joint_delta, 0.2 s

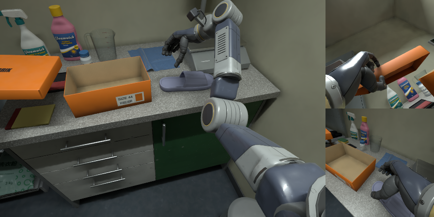R joints 8 75 16 45 26 -92 -15, 697 -198 172, -6 47 -88, 96 26 8, 71, tips 15 4 124, 21 90 126, 4 90 126, -12 91 122, -28 95 107. L joints 75 47 -64 71 -11 47 59, 603 391 194, 93 -36 -12, -8 13 -99, 18, tips 18 -23 108, 19 -68 109, 6 -45 63, -10 -43 56, -22 -42 51. Torso joints 569. Camera 113 -19 522, 67 -17 -72, -24 -97 0

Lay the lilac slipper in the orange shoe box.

R505498501498497506501515t500490500i500510500m500510500r500510500l500506497 L500500500500500500499485t502484493i501517491m500500500r500501500l501501501
